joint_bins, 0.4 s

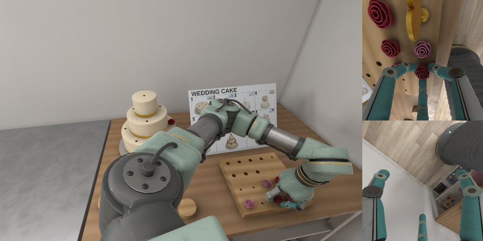R joints -17 130 29 111 -83 100 94, 386 -352 358, 0 0 -100, 0 100 0, 142, tips 0 -82 147, 71 41 147, -71 41 147. L joints 73 43 -84 105 -147 121 -51, 463 258 52, -6 18 -98, 33 -93 -19, 28, tips 0 21 147, 19 -11 146, -20 -11 146. Torso joints 362. Base. Head 70 37. Camera 55 81 611, 27 75 -60, 94 -34 0

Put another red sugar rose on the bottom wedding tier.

128 128 128 128 128 128 128 255 128 128 128 128 128 128 128 128 128 146 131 127 135 136 141 123 23 128 127 127 128 128 128 128 128 128 128 128 128 128 128 128
